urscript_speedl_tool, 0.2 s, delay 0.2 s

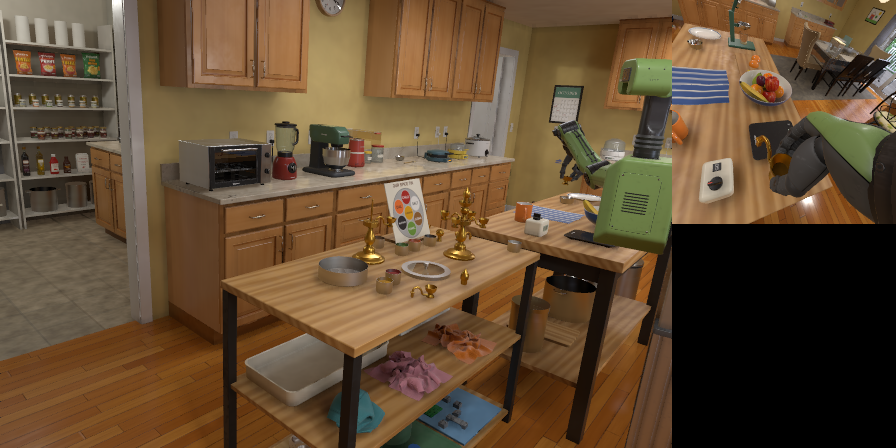R 1022 300 2097, -19 96 19, 98 16 15, 29, tips 15 22 125, 24 65 126, 7 67 125, -10 42 56. Base. Camera 640, 1 26 97, 100 -5 0

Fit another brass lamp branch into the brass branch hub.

speedl(in_tool([0.000, 0.000, 0.000, 0.00, 0.00, 0.00]), a=5)
rq_move(217)
set_thumb([0.000, 0.000, 0.000])
set_index([0.000, 0.000, 0.000])
set_middle([0.000, 0.000, 0.000])
set_ring([0.000, 0.000, 0.000])
set_base([0.000, 0.000, 0.39])
